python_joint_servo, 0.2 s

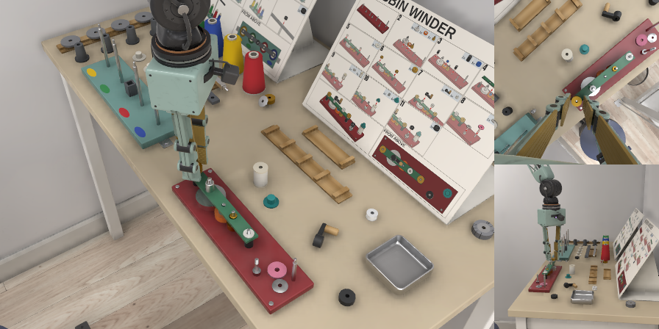R joints 17 32 116 1 31 30, 670 -197 894, 0 1 -100, -74 -67 -1, 34. Torso joints 57. Camera 358 -846 1602, 39 59 -71, 83 -56 -1
arm.servo_j([0.301, 0.565, 2.028, 0.011, 0.549, 0.524])
arm.gripper.move(0.034)
torso.move(0.057)

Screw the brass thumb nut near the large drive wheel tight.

arm.servo_j([0.297, 0.566, 2.025, -0.006, 0.553, 0.188])
